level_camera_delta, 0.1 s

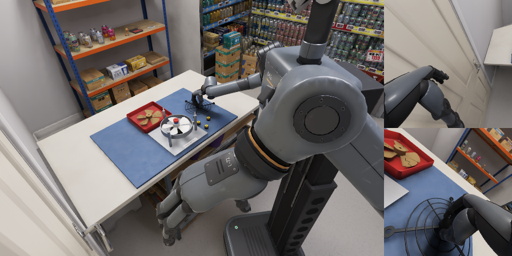R -7 895 1289, -1 100 -1, -67 0 75, 26, tips 17 25 123, 25 67 125, 6 67 124, -13 40 60. L 6 331 188, 0 100 0, 99 0 13, 96, tips 17 13 122, 29 -106 123, 6 -107 125, -18 -107 121. Base. Camera 946, -3 65 76, 100 5 0

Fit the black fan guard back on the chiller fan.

R500468499500500500485t502517495i499490498m500491497r500501497 L500500499 B500500500
